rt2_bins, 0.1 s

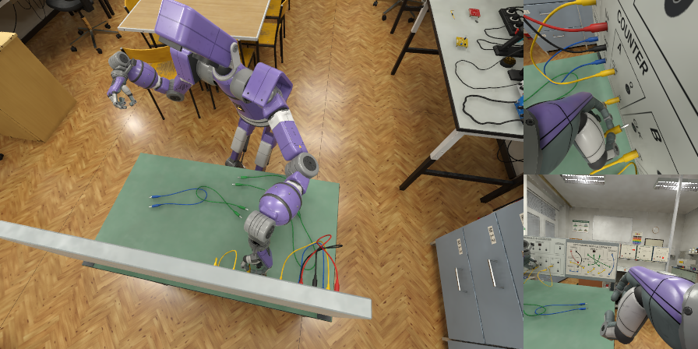R 377 -342 232, 21 63 -75, 88 21 42, 10, tips 18 29 107, 17 65 108, 6 44 74, -10 40 66. L 597 487 146, 63 -36 -69, 32 -69 65, 0, tips 18 -35 106, 22 -55 109, 6 -46 62, -10 -43 56. Base. Camera 650 629 1018, -37 -32 -87, -59 81 -4

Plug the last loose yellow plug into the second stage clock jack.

0 128 128 128 128 128 128 228 128 128 128 128 128 128 128 128 128 128 128 128 128 127 128 128 128 126 255 128 128 128 128 128 128 128 128 128 128 128 128 128 128 128
